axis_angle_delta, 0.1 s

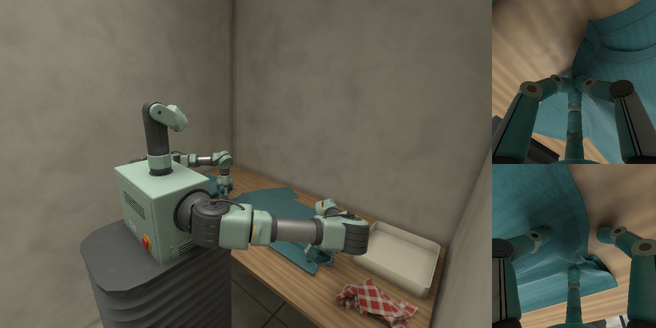R 522 -312 815, 1 1 -100, -87 -50 -1, 64, tips 0 -41 146, 35 20 146, -34 20 146. L 519 293 866, 0 0 -100, 100 -1 0, 0, tips 0 9 144, 5 -3 141, -5 -2 141. Base. Camera -254 -624 1531, 67 65 -36, 70 -71 2

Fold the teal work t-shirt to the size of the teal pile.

right position: -0.1 0.0 -0.4; rotation: -0.72 0.69 -0.03 0.4; gripper: 4.1; thumb: 0.0 1.3 -0.3; index: -1.4 -0.8 -0.4; middle: 1.4 -0.8 -0.3
left position: 0.0 0.0 0.0; gripper: 1.7; thumb: 0.0 -2.0 -1.3; index: -2.2 1.3 -1.8; middle: 2.2 1.2 -1.8
base: 0.0 0.0 0.0
